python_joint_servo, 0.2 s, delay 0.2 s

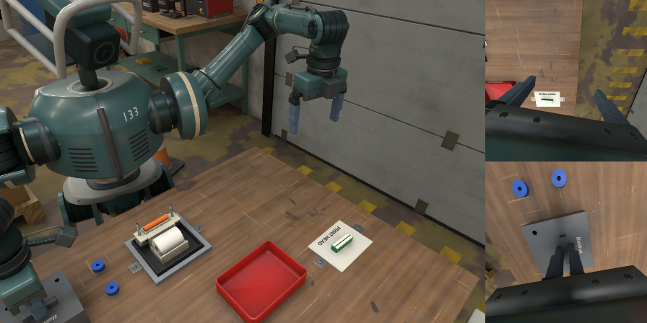R joints 107 50 -93 113 -76 95 -41, 407 -197 60, -1 0 -100, 97 23 -1, 11. L joints 9 127 6 101 129 -97 12, 332 431 208, 0 0 -100, 0 100 0, 110. Torso joints 263. Base. Camera 843 -44 586, -71 39 -59, 49 87 0
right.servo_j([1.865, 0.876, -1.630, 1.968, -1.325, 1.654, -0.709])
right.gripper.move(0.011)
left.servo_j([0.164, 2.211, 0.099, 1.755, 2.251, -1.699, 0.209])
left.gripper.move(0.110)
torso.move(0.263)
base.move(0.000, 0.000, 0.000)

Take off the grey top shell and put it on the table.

right.gripper.move(0.033)
left.servo_j([0.163, 2.212, 0.100, 1.754, 2.251, -1.699, 0.208])
